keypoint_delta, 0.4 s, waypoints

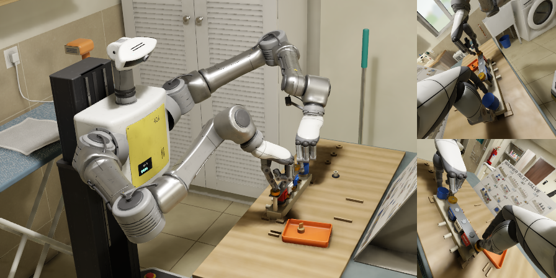R 144 838 1493, 4 100 0, 100 -4 1, 0, tips 17 41 134, 18 60 135, 6 47 80, -11 43 72. L 239 879 1686, -1 100 -2, 31 2 95, 28, tips 14 -20 134, 16 -81 135, 7 -47 74, -12 -44 65. Base. Camera 954, -2 42 91, 100 6 0

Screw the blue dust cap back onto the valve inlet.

R500503500500499499500499499t500498500i500500500m500500500r500500500 L495499501476500493537499503t500499500i500501500m500500506r501501506 B500500500
